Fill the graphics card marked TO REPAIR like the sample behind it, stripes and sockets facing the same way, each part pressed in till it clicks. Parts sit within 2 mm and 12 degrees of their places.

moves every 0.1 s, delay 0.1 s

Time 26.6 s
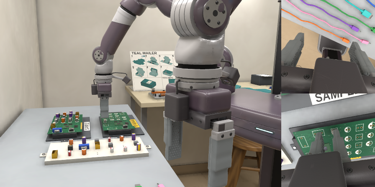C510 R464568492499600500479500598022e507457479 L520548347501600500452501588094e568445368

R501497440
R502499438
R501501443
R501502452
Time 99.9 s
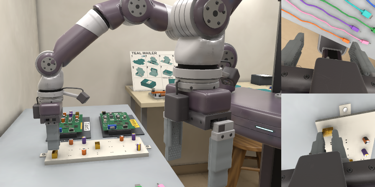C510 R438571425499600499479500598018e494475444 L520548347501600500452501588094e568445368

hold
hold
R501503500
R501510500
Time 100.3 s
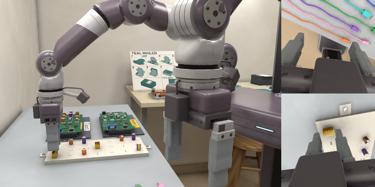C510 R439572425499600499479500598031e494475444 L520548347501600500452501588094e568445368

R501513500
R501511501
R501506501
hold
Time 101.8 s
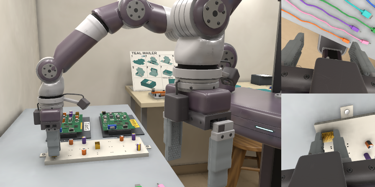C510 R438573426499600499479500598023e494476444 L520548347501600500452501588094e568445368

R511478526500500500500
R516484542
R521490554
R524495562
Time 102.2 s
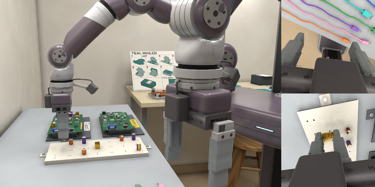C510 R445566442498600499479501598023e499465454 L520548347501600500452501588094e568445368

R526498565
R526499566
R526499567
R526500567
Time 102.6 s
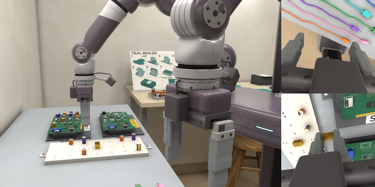C510 R455565471498600499479501598023e505458469 L520548347501600500452501588094e568445368

R526500567
R526499567
R526499567
R526500567
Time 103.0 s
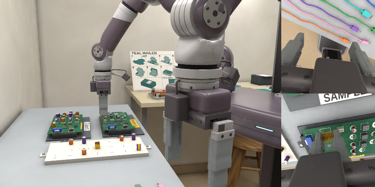C510 R466565500499600499479501598023e511456484 L520548347501600500452501588094e568445368

R525500566
R523501559
R520503550
R515508537
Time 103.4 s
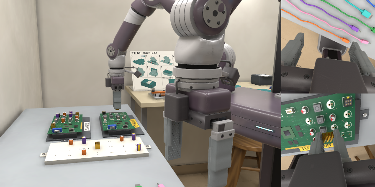C510 R476567525499600499479501598023e515458498 L520548347501600500452501588094e568445368

R510511525
R505508513
R502502504
hold
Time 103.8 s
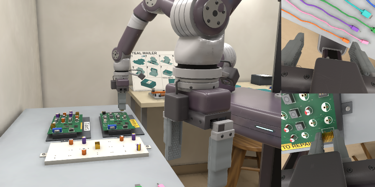C510 R478570532499600500479500598023e515461502 L520548347501600500452501588094e568445368

hold
R501503499
R501508500
R501509500
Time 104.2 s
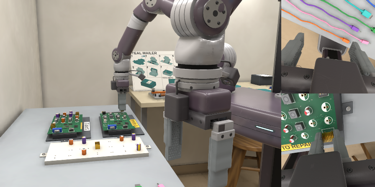C510 R478572532499600500479500598023e515462503 L520548347501600500452501588094e568445368

R501506500
R501503499
hold
hold
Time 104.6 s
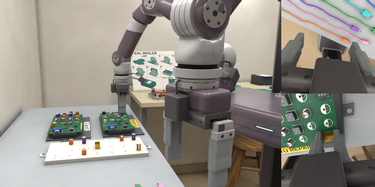C510 R478574532499600500479499598023e514463503 L520548347501600500452501588094e568445368

hold
R501505500
R501509500
R501504500
R501500500
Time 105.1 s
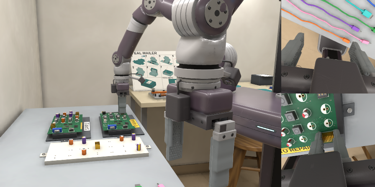C510 R478574532499600500479499598023e514464503 L520548347501600500452500588094e568445368

R501499499
hold
hold
hold
hold
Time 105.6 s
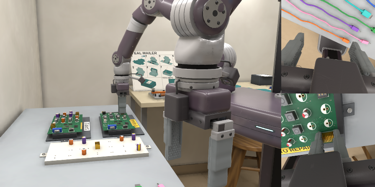C510 R478574532499600500479499598023e514463503 L520548347501600500452501588094e568445368

hold
R501498500500500501510
R501498500500500500509
R501499499500500500500
hold
R501494500
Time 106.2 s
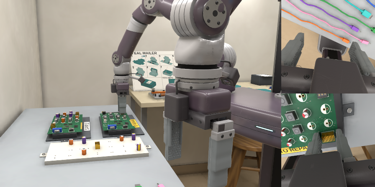C510 R478574532499600500479499598032e514463503 L520548347501600500452501588094e568445368

R501485500
R501482493
R499487482
R496493467
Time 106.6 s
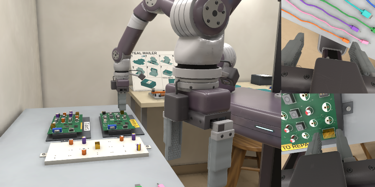C510 R478569530499600501479499598032e516459500 L520548347501600500452501588094e568445368

R494497453
R493498443
R493498438
R493499436
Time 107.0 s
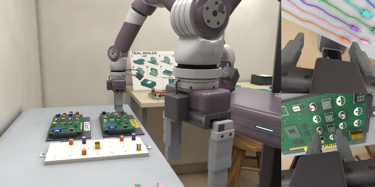C510 R475568509499600501479499598032e514455487 L520548347501600500452501588094e568445368

R492499435
R492499435
R492499435
R492499435
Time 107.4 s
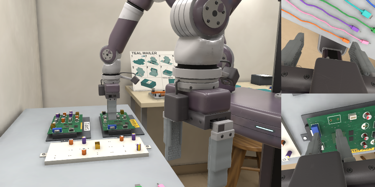C510 R471568481499600501479499598032e512454472 L520548347501600500452501588094e568445368

R492499435
R493500439
R494501446
R495504457
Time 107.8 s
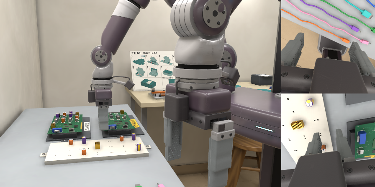C510 R467568454499600501479499598032e510455458 L520548347501600500452501588094e568445368

R496508470
R497508482
hold
hold
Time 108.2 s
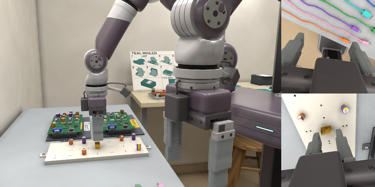C510 R466571442499600500479500598032e508458453 L520548347501600500452501588094e568445368

R501499500
hold
R501503500
R501510500
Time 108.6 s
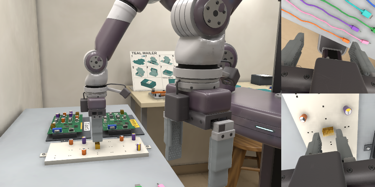C510 R466571442499600500479500598032e507459453 L520548347501600500452501588094e568445368

R501513500
R501511500
R501506500
hold
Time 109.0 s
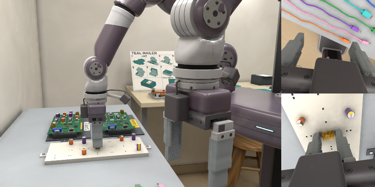C510 R466576442499600500479500598032e505462452 L520548347501600500452501588094e568445368

hold
hold
R501500500500500500468
hold
hold
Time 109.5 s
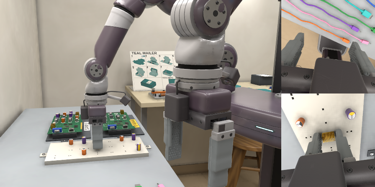C510 R466577442499600500479500598023e505462452 L520548347501600500452501588094e568445368

hold
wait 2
R500489500
R501480503
R502477513
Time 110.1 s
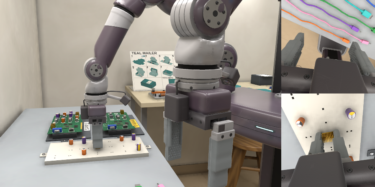C510 R465574442499600500479500598023e507459453 L520548347501600500452501588094e568445368

R502479526
R501484542
R500491554
R500496561
